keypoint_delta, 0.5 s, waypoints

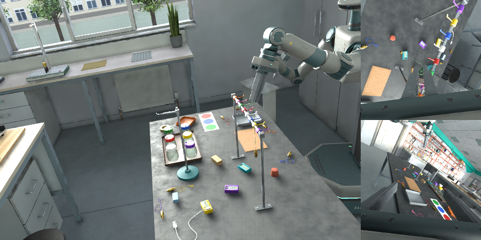R 444 731 1900, -39 7 -92, -86 -39 33, 128. L 230 556 1170, -38 91 -19, -68 -41 -61, 12. Base. Camera 932, -7 46 88, 99 15 0

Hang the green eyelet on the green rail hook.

R500500500 L495507499506503507493495495 B500500500
